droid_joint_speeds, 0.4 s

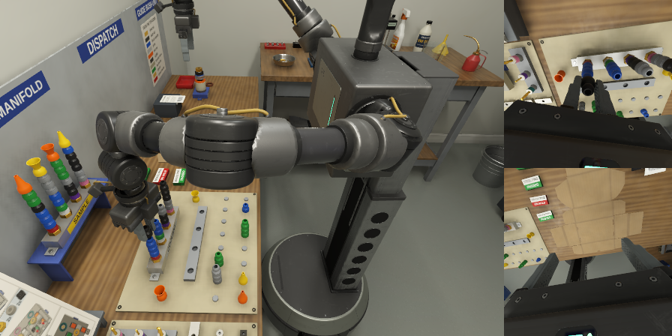R joints 141 20 -136 80 -78 50 136, 557 -288 394, 0 0 -100, 0 -100 0, 110. L joints 108 28 -120 77 -73 20 -64, 612 299 152, 0 0 -100, -38 -92 0, 24. Torso joints 755. Base. Camera 379 734 726, -4 -76 -65, -100 4 2

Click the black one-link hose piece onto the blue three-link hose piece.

[0.00, 0.00, 0.00, -0.01, 0.00, 0.00, -0.01, 0.00, -0.01, 0.00, 0.00, -0.01, 0.00, 0.00, 0.00, 0.86, 0.000, 0.000, 0.000, 0.000]
